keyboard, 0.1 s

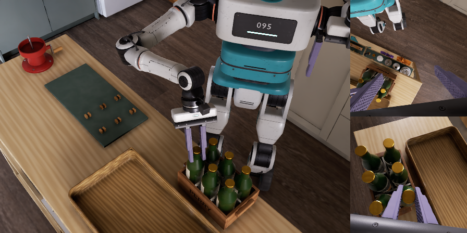R 68 950 662, 9 90 -42, -98 -1 -22, 28. L 437 680 743, 0 100 0, 97 0 -24, 128. Base. Camera 1140, 0 75 66, 100 0 0

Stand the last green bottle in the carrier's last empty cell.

R> f5 x10
